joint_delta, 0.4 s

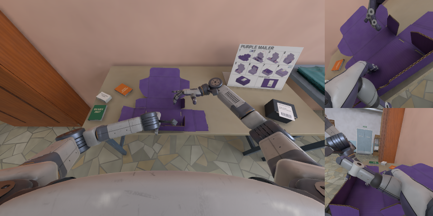R joints 44 36 -48 73 119 -74 -49, 517 -108 880, -42 49 -76, 36 86 35, 49, tips 123 19 41, 21 83 125, 4 82 126, -13 77 122, -39 125 83. L joints 38 27 -73 118 15 -92 72, 423 32 803, -9 1 -100, -99 6 10, 96, tips 16 8 122, 21 -104 125, 4 -106 125, -12 -106 121, -28 -103 103. Torso joints 701. Base. Head 0 54. Camera 120 0 1403, 58 0 -81, 0 -100 0

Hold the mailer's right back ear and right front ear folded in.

R543446486363531415542501t500500500i500500500m500500500r500500500l500500500 L498499504486525505492499t499500500i500498500m501506502r500500500l500499499 E499500
